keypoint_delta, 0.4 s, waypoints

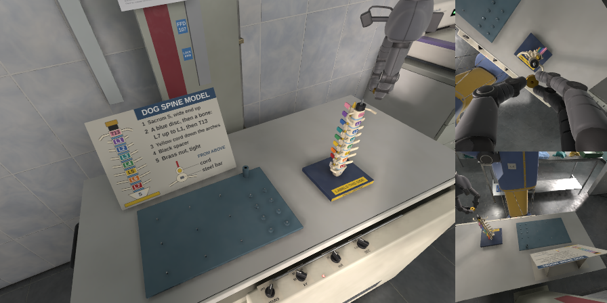R 343 274 499, -1 100 -1, 48 1 87, 13, tips 0 -20 177, 15 17 178, -15 15 177. Base. Camera 616, -6 67 74, 100 9 0

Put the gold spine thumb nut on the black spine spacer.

R513507504510501512496500490t500508498i500495499m500496499 B500500500
